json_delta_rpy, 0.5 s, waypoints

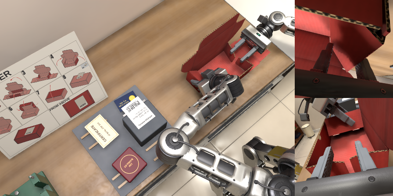R 469 -104 72, -8 98 -18, 100 7 -5, 43. L 484 79 54, 62 -4 -78, -1 100 -6, 41. Camera 201 541 1059, 31 -23 -92, -59 -81 1

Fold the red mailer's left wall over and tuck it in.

{"right": {"position": {"x": 1.3, "y": -3.1, "z": -10.9}, "rotation": {"roll": -1.5, "pitch": 0.9, "yaw": -0.1}}, "left": {"position": {"x": 0.8, "y": 4.8, "z": -19.4}, "rotation": {"roll": 7.9, "pitch": 0.2, "yaw": 5.9}, "grip": 0.21}}
